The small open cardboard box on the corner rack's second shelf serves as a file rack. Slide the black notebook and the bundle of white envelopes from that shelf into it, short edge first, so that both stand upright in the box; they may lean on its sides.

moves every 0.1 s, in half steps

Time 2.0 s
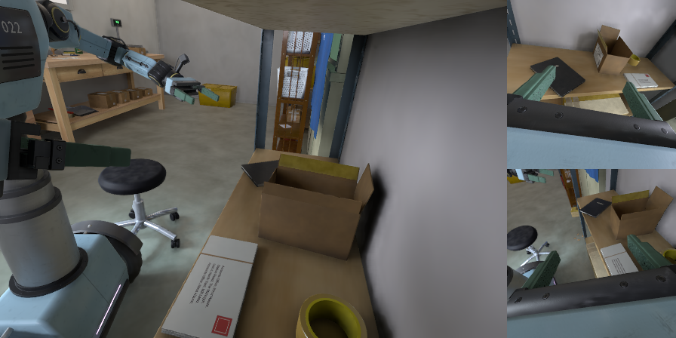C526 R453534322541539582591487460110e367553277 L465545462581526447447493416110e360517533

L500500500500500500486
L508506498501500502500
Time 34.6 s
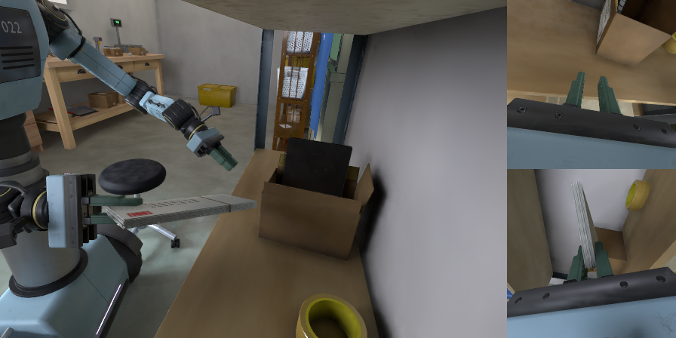C526 R459562336600494497504590457014e336568306 L491582415576557468467491406023e401552490

R521420550468514504500
R527420553467510507500
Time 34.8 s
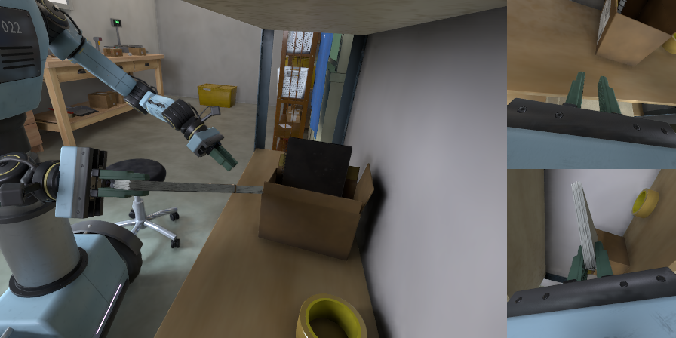C526 R461553341600496491499585447014e344571307 L491582415576557468467491406023e401552490

R534422557466506509500
R537422559466504512500
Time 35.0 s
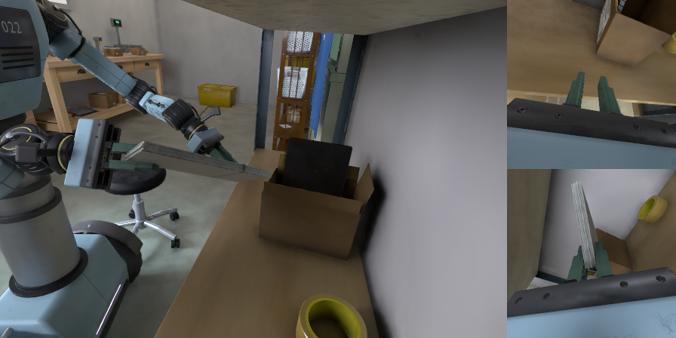C526 R464545347599499489494577437014e356574310 L490582415576557468467491406023e401552490

R539426558466504512500
R539430558467504511500
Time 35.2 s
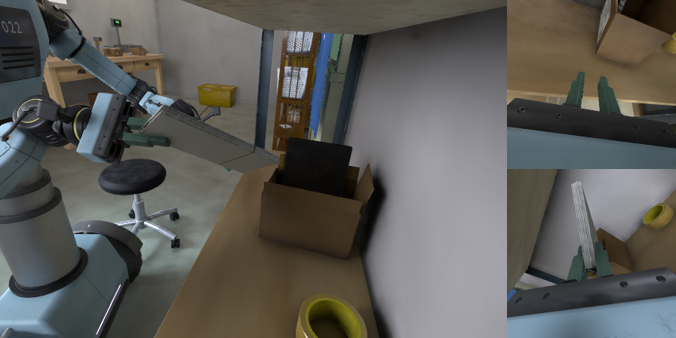C526 R469537354599503487489568427014e369575317 L491582415576557468467491406023e401552490

R539438558468504513500
R538444557469504515500
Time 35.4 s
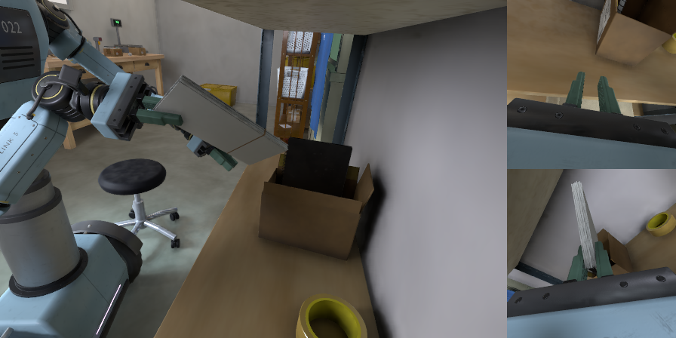C526 R473530360599507485484558420014e382574325 L491582415576557468467491406023e401552490

R536452553469504515500
R536462553471504514500
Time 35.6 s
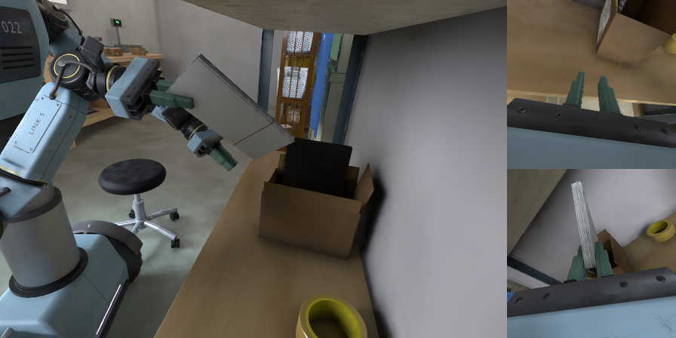C526 R477524366598511482479547414014e393571333 L491582415576557468467491406023e401552490

R535472551471504514500
R534482550474502515500
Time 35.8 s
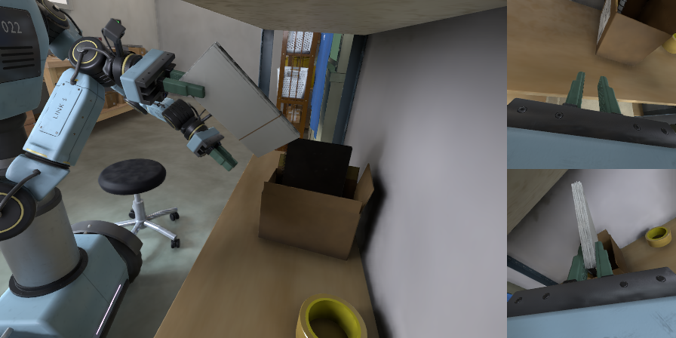C526 R481521372597514478475536410014e400567340 L491582415576557468467491406023e401552490

R532494546474502515500
R530504545474504515500
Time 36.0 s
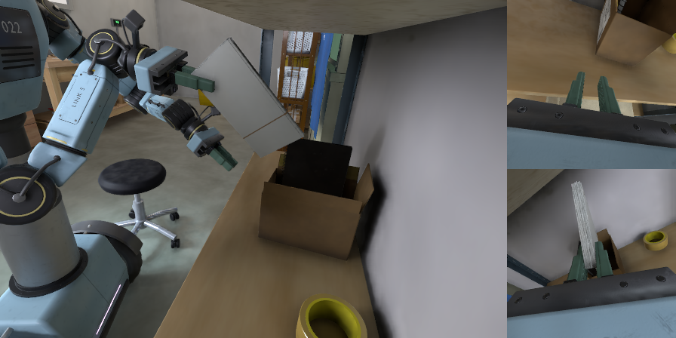C526 R485520377595518476472525407014e405563345 L491582415576557468467491406023e401552490

R528510542476504515500
R528514542476502515500
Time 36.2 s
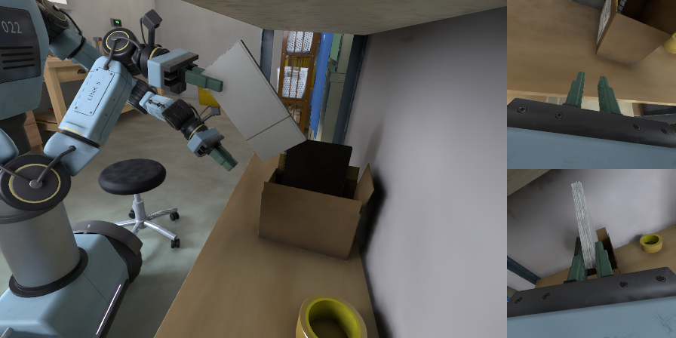C526 R488521382594521472469514406014e409560350 L491582415576557468467491406023e401552490

R524512535480502513500
R517508527485502510500
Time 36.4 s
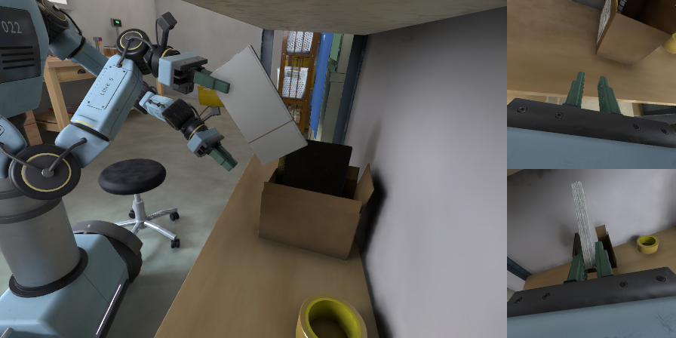C526 R490523385592524470468507406014e411557353 L491582415576557468467491406023e401552490

R510504517491500505500
hold
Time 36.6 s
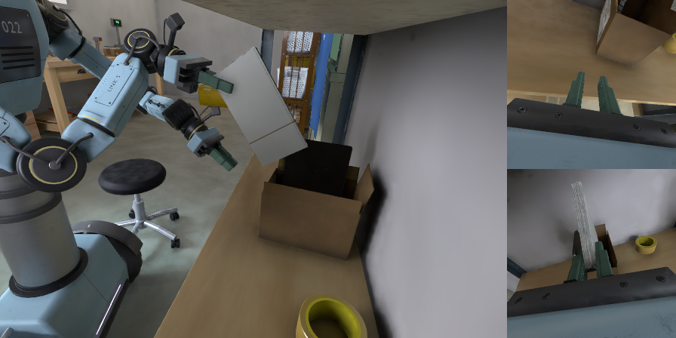C526 R492524388591525468467500406014e412555355 L491582415576557468467491406023e401552490

R500500500500500500500
hold
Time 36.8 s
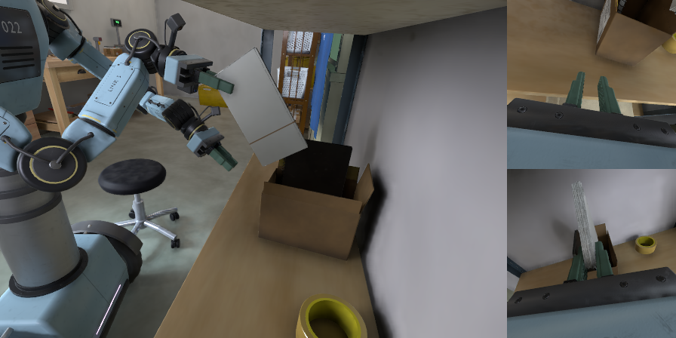C526 R492524388591526468467500406014e412555355 L491582415576557468467491406023e401552490

hold
R509502495
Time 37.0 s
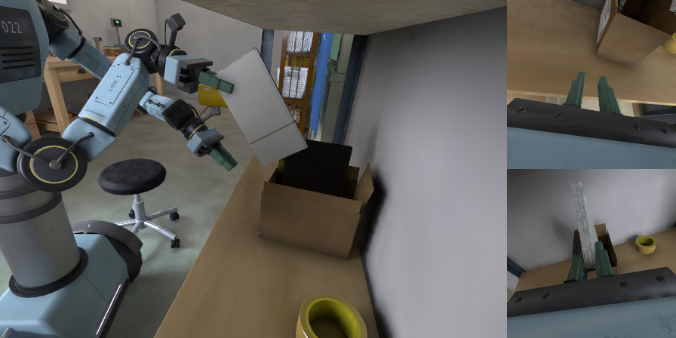C526 R492524388591526468467500406014e412555355 L491582415576557468467491406023e401552490

R524506489
R542516481500500500500
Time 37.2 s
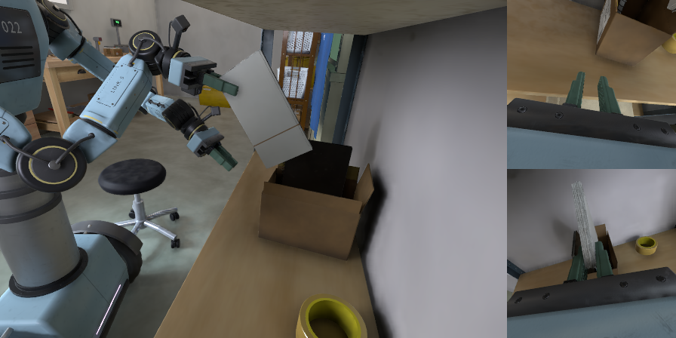C526 R496525386591526468467500406014e413555354 L491582415576557468467491406023e401552490

R559526474501500502500
R563536470504500507500
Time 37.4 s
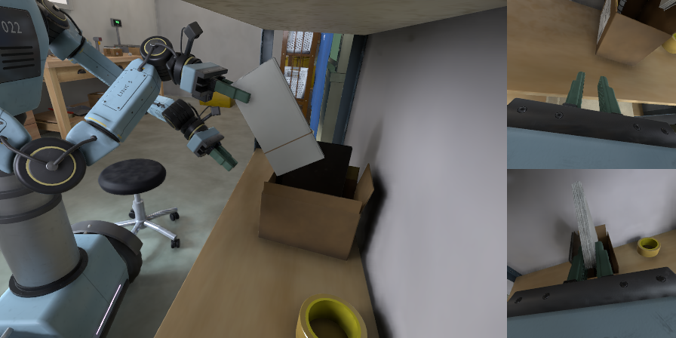C526 R503528383591528468467500406014e414554352 L491582415576557468467491406023e401552490

R560548469506500515500
R554556470508500518500
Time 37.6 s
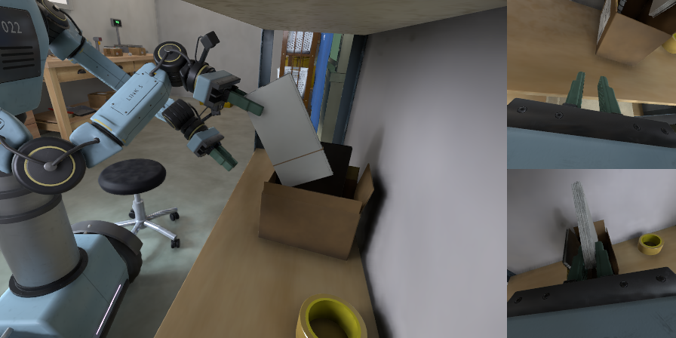C526 R509534380588535469466501406014e416553351 L490582415576557468467491406023e401552490

R548560471512498521500
R542558472514498524500
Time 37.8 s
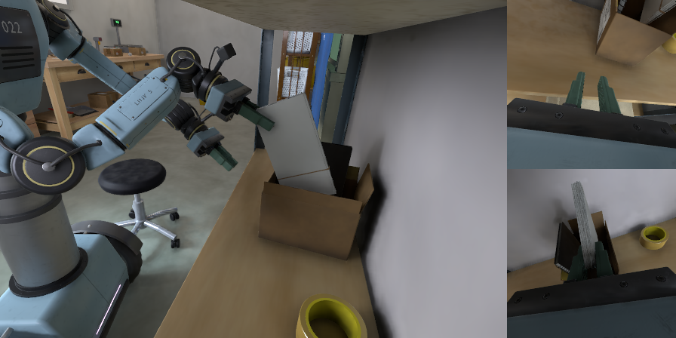C526 R514541376585544471467503406014e417552350 L491582415576557468467491406023e401552490

R537550472512498525500
R534540474511498524500
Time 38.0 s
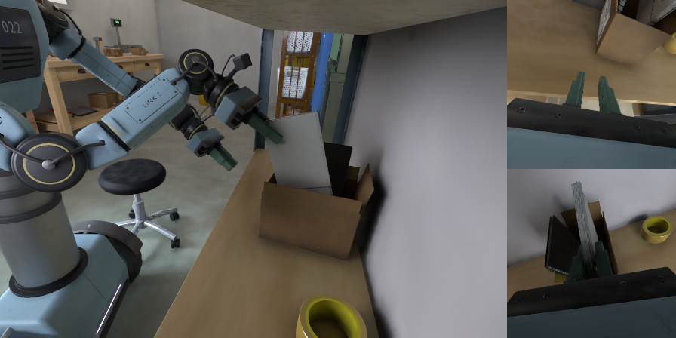C526 R519546373581553474467504406014e419550349 L491582415576557468467491406023e401552490

R528532476513498523500
R523524476513498523500
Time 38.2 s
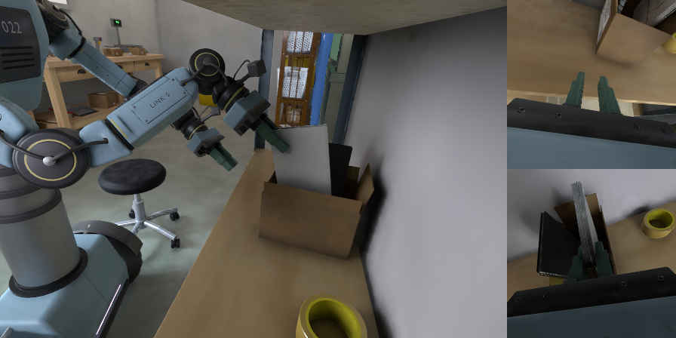C526 R521549370576562478467506406014e421548349 L491582415576557468467491406023e401552490

R520518478510498522500
R518516479509498520500
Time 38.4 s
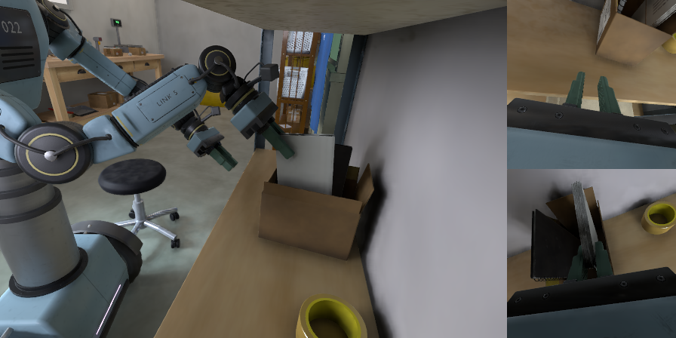C526 R524551368570569481467507406014e424545348 L491582415576557468467491406023e401552490

R516516480511498519500
R511520483509500516500
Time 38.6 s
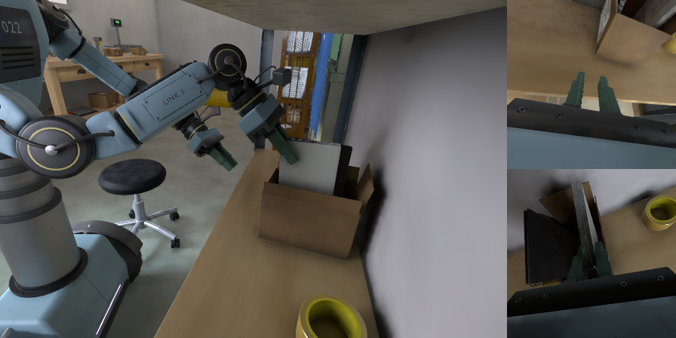C526 R525553366565574484467508406014e426542348 L491582415576557468467491406023e401552490

R506526485506500510500
R501528490
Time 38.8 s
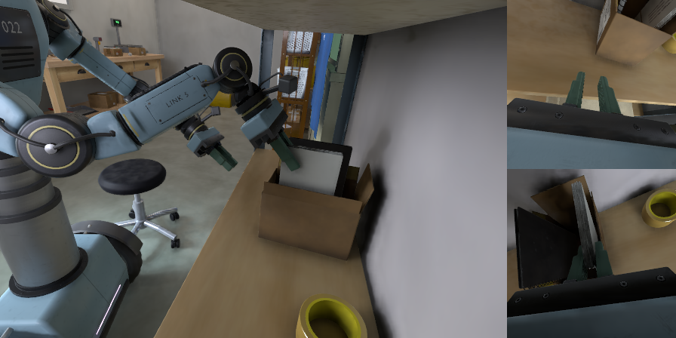C526 R526556364562577485467509406014e427541347 L491582415576557468467491406023e401552490

R501524493e492512502
R498516497502500499500
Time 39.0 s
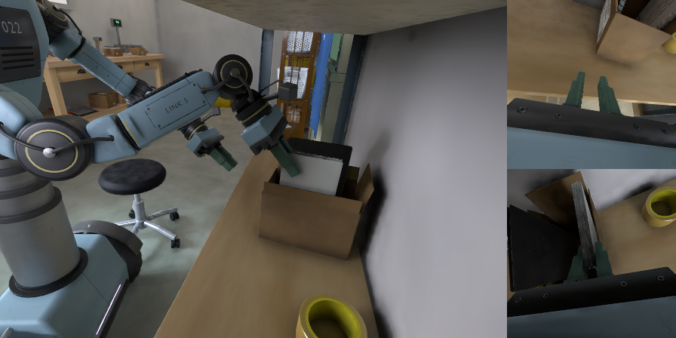C526 R526559364563577486467509406014e426543347 L491582415576557468467491406023e401552490

hold
hold
